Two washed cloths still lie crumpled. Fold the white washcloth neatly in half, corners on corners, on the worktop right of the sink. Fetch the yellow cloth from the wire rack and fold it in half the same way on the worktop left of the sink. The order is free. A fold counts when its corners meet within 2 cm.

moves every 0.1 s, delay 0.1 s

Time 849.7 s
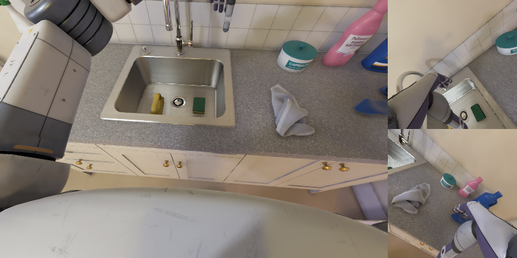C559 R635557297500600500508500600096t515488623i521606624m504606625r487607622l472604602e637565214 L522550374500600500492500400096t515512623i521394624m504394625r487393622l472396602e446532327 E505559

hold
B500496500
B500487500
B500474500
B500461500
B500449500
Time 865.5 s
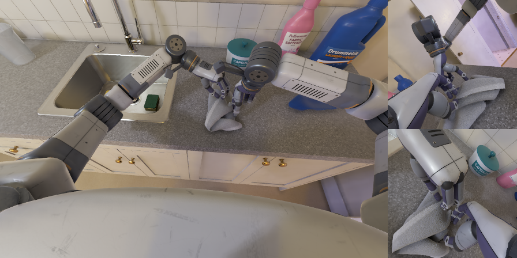C559 R539610337492594467521534592034t515522624i523571625m506571625r490540566l479539559e613563295 L525604350542588480420547537015t515467623i524436625m506437624r490460566l479461559e430590317 E505559

R511489493 L508498495
R511486491501500500500 L508499495
R507487488505501499500 L507500496
R501491484510502497500 L504500497
R496496480514503496500
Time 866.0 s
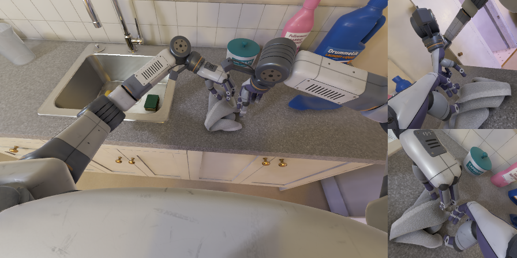C559 R543604332493596473523528593034t515522624i523571625m506571625r490540566l479539559e618561292 L528604348542588481420547537021t515471624i524435625m506435625r490460566l479461560e431590317 E505559

R492499478517503495500
R491501477518504495500 L500500500
R491501479518504495500
R494501486512503497500
R497501494505501499500
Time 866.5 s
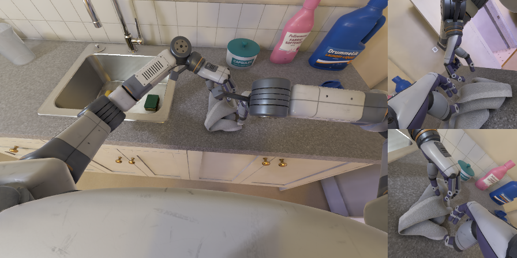C559 R539604324500600501529499596034t515522624i523571625m506571625r490540566l479539559e615563294 L528604348542588481420547537021t515471624i524435625m506435625r490460566l479461560e431590317 E505559

hold
hold
R501500500
L500501500
L499504500
L500507500
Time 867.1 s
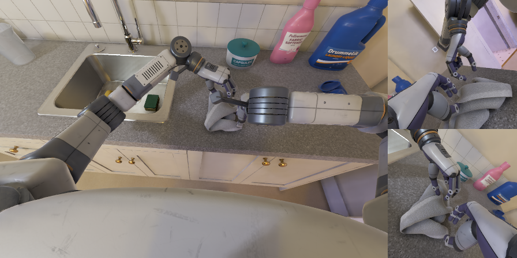C559 R539605323500600501529499596034t515522624i523571625m506571625r490540566l479539559e615564294 L528604348542588481420547537021t515471624i524435625m506435625r490460566l479461560e431591317 E505559

L500508500
L501508500
L502507499
L502506499
Lt500500501
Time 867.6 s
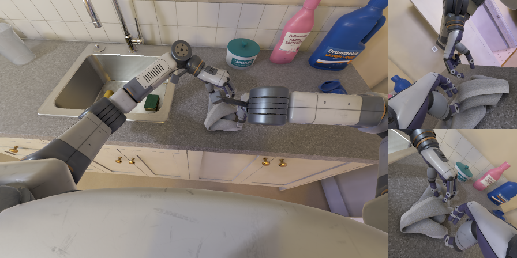C559 R539605323500600501529499596034t515522624i523571625m506571625r490540566l479539559e615564294 L529607347543588481420547537021t515471624i524435625m506435625r490460566l479461560e432592316 E505559

L500502500
hold
Lt501501500
hold
R501500500 L500500500t501502500
R504500499 L500496499499501499500
R508499497e508494493 L501493498
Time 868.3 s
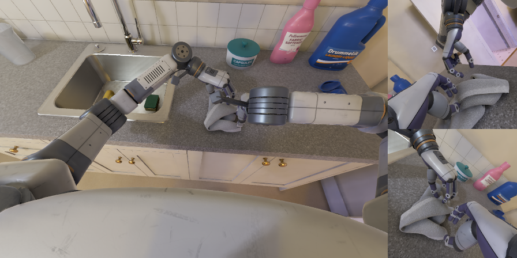C559 R540605323500600501529499596034t515522624i523571625m506571625r490540566l479539559e616564293 L529608347542588480420547537021t515471624i524435625m506435625r490460566l479461560e432592316 E505559

R511499497 L504492497
R511499497 L506493495t500501500
R510500498 L507495494
R509500499 L507496494
R509500501 L508497494t500499500
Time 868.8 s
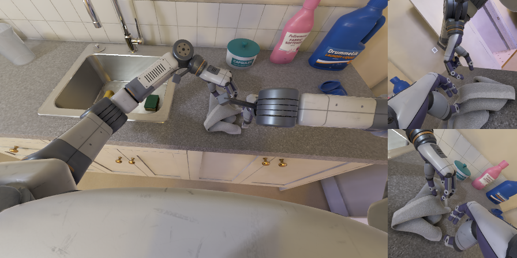C559 R544604322500600501529499596034t515522624i523571625m506571625r490540566l479539559e620562289 L531605345543588479420548537022t515472624i524435625m506435625r490460566l479461560e433592316 E505559

R508500502 L507497494
R505500501 L505498496
L502499498
R500500500
hold
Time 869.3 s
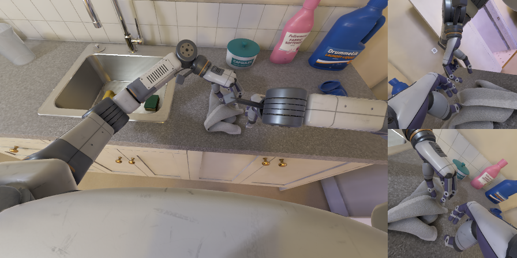C559 R547604323500600501529499596034t515522624i523571625m506571625r490540566l479539559e622561286 L533604343543588479420548537021t515471624i524435625m506435625r490460566l479461560e434592316 E505559

hold
L499503501500499500500
L498506501501499501500
L498509501
L500509501e498500500
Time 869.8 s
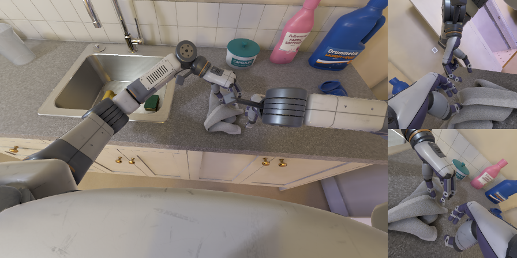C559 R547604323500600501529499596034t515522624i523571625m506571625r490540566l479539559e622561286 L533605344543588480420547537021t515471624i524435625m506435625r490460566l479461560e433593316 E505559

L501510500
L501508500
L500505500
hold
L500501500t499501500
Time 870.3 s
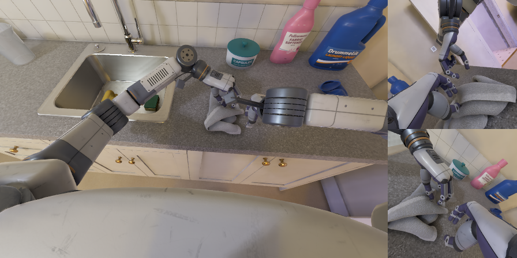C559 R547604323500600501529499596034t515522624i523571625m506571625r490540566l479539559e622561286 L533609344542588481420547537021t515471624i524435625m506435625r490460566l479461560e433593316 E505559

hold
hold
L501494500
L502488499
L504486497
L505490495
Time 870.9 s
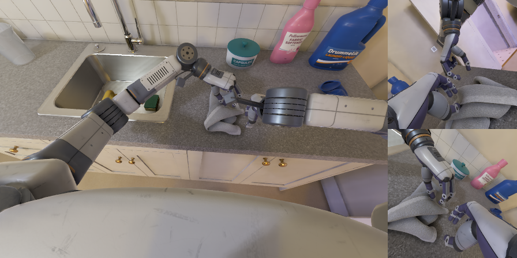C559 R547604323500600501529499596034t515522624i523571625m506571625r490540566l479539559e622561286 L534605343542588481420547537021t515471624i524435625m506435625r490460566l479461560e433592316 E505559

L504494497
L500496500
L494496504
L489496507
L487496509
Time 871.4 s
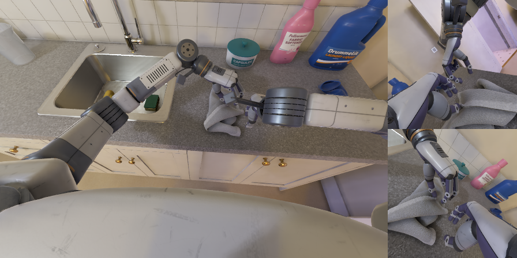C559 R547604323500600501529499596034t515522624i523571625m506571625r490540566l479539559e622561286 L533603344542588481420547537021t515471624i524435625m506435625r490460566l479461560e432591317 E505559

L488497509
L493498506
L497499503
hold
hold
hold
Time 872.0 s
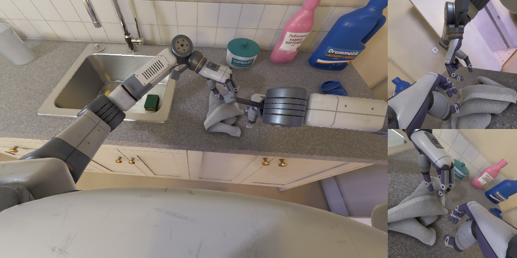C559 R547604323500600501529499596034t515522624i523571625m506571625r490540566l479539559e622561286 L530602346542588481420547537021t515471624i524435625m506435625r490460566l479461560e431590317 E505559

L501501498503501506500
L503502497506503513500
L504502496508504517500
L504503496509504518500
L504504496509503517500
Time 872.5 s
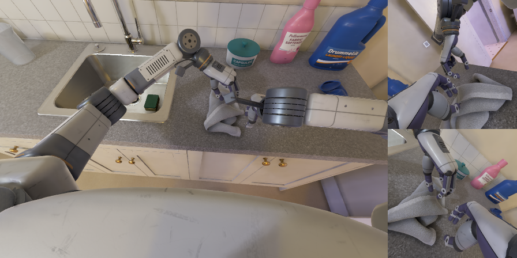C559 R547604323500600501529499596034t515522624i523571625m506571625r490540566l479539559e622561286 L530603345524596488414527544021t515472624i524435625m506435625r490460566l479461560e434583321 E505559

L503505497508503515500
L502508498505502510500e507488505
L501511499e503496502
L501514499
L501514499
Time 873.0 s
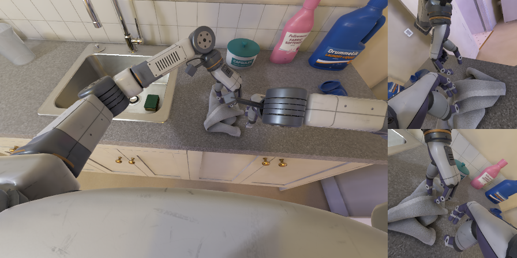C559 R547604323500600501529499596034t515522624i523571625m506571625r490540566l479539559e622561286 L530608344509599495413510548021t515471624i524435625m506435625r490460566l479461560e437579323 E505559

L501509499
L501504499
L501501500t501500500
hold
hold
hold
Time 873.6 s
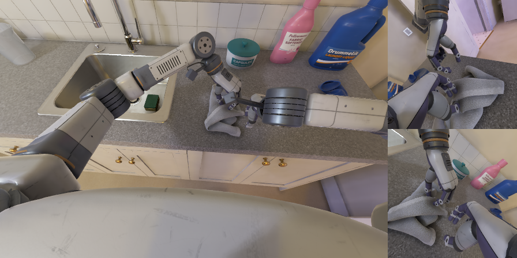C559 R547604323500600501529499596034t515522624i523571625m506571625r490540566l479539559e622561286 L531610344509599495413511548021t515471624i524435625m506435625r490460566l479461560e438580323 E505559

L499500500t500495500i500505500m500504500
L498500501
L497500502i500505500
L497500502t500496500i500505500m500504500
L497500502t500496500i500505500m500504501
L497500502t500496500i499506500
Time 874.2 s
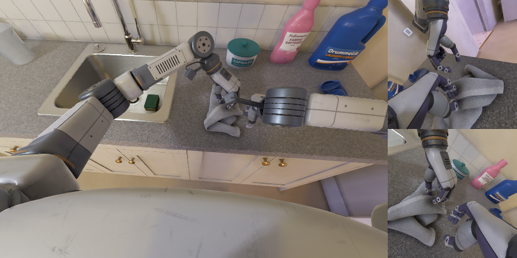C559 R547604323500600501529499596034t515522624i523571625m506571625r490540566l479539559e622561286 L530610345509599495413511548009t515465624i524442626m506441625r490460566l479461560e437580323 E505559

Lt500496500i499506500m500505500
Lt500496500i499507500m500506500
Lt500496500i500507499
Lt500494500i500508498m500506500
Lt500493499m500507499
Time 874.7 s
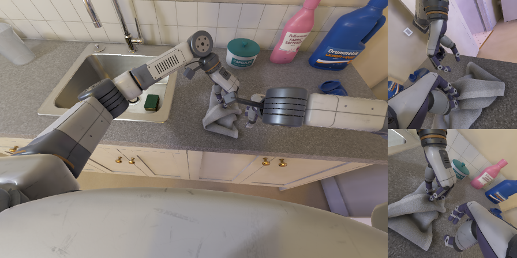C559 R547604323500600501529499596034t515522624i523571625m506571625r490540566l479539559e622561286 L529610345509599495413511548001t515463625i525447626m506447627r490460566l479461560e437580323 E505559

Lt500497499m500507499
Lt501489497i498506498m500505497r500500499l500500499
Lt501483495i497508497m500507496r500500497l500500497
Lt502478492i496510496m499508494l501500497
Lt502479493m499509495r500500497
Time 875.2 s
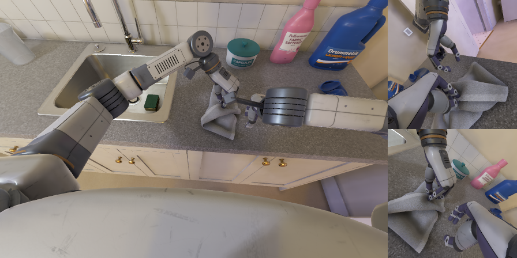C559 R547604323500600501529499596034t515522624i523571625m506571625r490540566l479539559e622561286 L529610345509599495413511548000t515462626i525449626m507449626r490460564l479461557e437580323 E505559

Lr500500497l501499497
L498496500r500500497
L496487500r500500497
R497500501 L492481501499498499500r500500497l500500498
R492500501 L488480502499495498500l500500498
R487500501 L483484504498491496500r500499497l500500498
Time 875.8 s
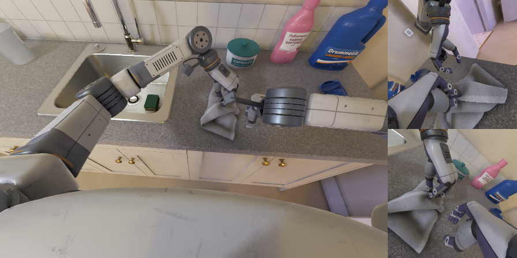C559 R546604323500600501529499596034t515522624i523571625m506571625r490540566l479539559e621562288 L527605345510599494412511547000t515462626i525449626m507448626r490460559l479460554e434578323 E505559

R483500502499500500500 L479486505498488495500l500499498
R484500502 L481490504498489496500
L490495502499494498500r499499499
Ll500499499
Lr500499499
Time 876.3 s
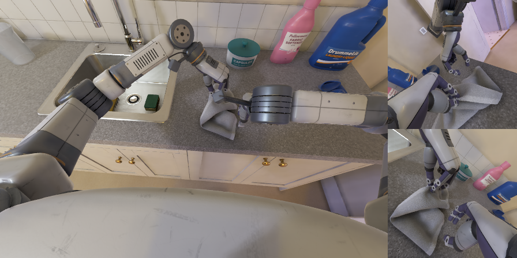C559 R541604323500600500529500596034t515522624i523571625m506571625r490540566l479539559e617563293 L520600347516598494407517533000t515462626i525449626m507448626r490459557l478459551e425579321 E505559

Lr500498499
L499500500
hold
hold
hold
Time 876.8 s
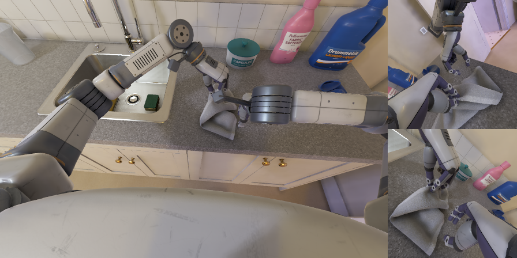C559 R541604323500600500529500596034t515522624i523571625m506571625r490540566l479539559e616563293 L520600347516598494407517533000t515462626i525449626m507448626r490457556l478458551e425579321 E505559

hold
hold
R497500498500492500500t500499500i500501500m500502500
R495499496500484500500
R494499495500480500500e510492489
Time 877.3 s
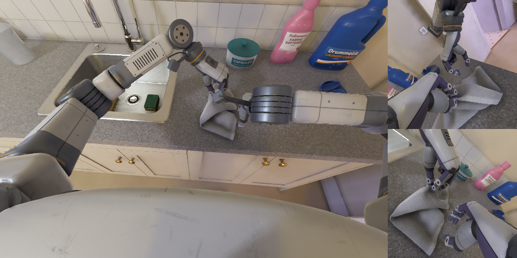C559 R540604323500600500523500597035t515522624i523572625m506572625r490540566l479539559e618562291 L520600347516599494407517533000t515462626i525449626m507448626r490457556l478458551e425579321 E505559

R493499497500480500500
R492499499500479500500
R492499499500479500500
R493499498500479500500
R493499497500480501500
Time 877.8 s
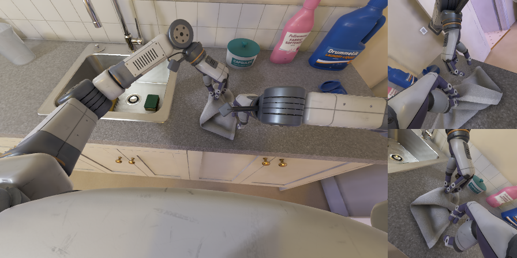C559 R536604322501600500489500599036t515522624i523572625m506573625r490540566l479539559e623560286 L520600347516599494407517533000t515462626i525449626m507448626r490457556l478458551e425579321 E505559

R494499495500480501500
R494499494500480500500
R494500492500479500500
R494500492500480500500
R495500490500480501500e508495488
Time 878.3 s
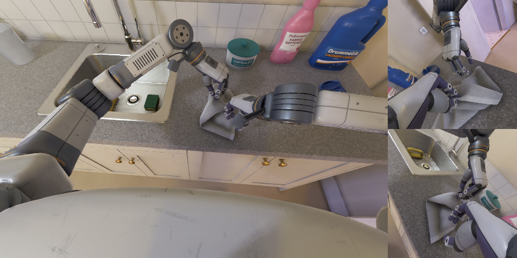C559 R533603319501600500456500590036t515522624i523572625m506573625r490540566l479539559e627559281 L520600347516599494407517533000t515462626i525449626m507448626r490457556l478458551e425579321 E505559

R496500489500480501500e508494488
R496502489500481501500e506494490
R495507490500482500500e505500493
R496519493500489500500e501508496
R498529496500495500500
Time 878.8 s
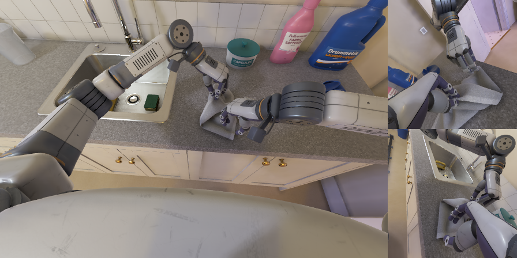C559 R531605314500600500430500572036t515522624i523572625m506573625r490540566l479539559e629558277 L520600347516599494407517533000t515462626i525449626m507448626r490457556l478458551e425579321 E505559

R499529499
R500521500
R500511500
hold
hold
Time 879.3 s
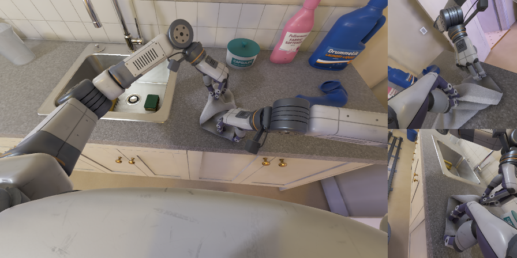C559 R531615314500600501429499570036t515522624i523572625m506572625r490540566l479539559e629563276 L520600347516599494407517533000t515462626i525449626m507448626r490457556l478458551e425579321 E505559

hold
Rt500505500i500497500m500495500
R500502500
Rt500505500i500496500
Rt500504500m500495500
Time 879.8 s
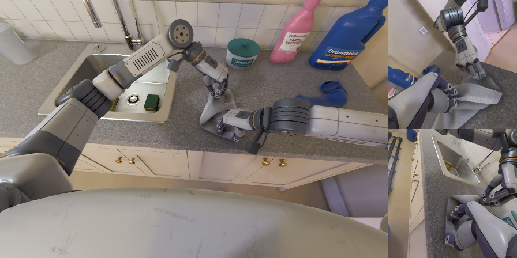C559 R530615314500600501429499570028t515526624i523569625m506568625r490540566l479539559e629563276 L520600347516599494407517533000t515462626i525449626m507448626r490457556l478458551e425579321 E505559

R501502499t500504500i500497500m500495500
R501503499t500504500i500497500
Rt500504500i500497501m500495500
Rt500504500i500497501m500495500
R501502500t500504500i500497500m500495500
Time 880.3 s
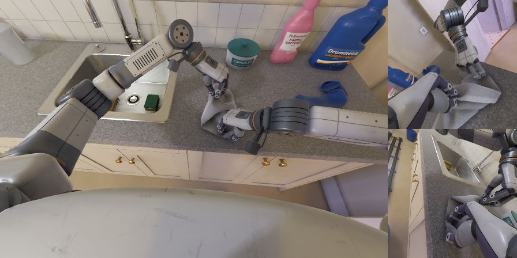C559 R530615314499600501429499570017t515532624i523565625m506562625r490540566l479539559e629563276 L520600347516599494407517533000t515462626i525449626m507448626r490457556l478458551e425579321 E505559

Rt500504500i501495500m500495500
Rt500504500i501495500m500495500
Rt500505500m500495500
Rt500505500i500495500m500494500
Rt500506500i500495500m500494500
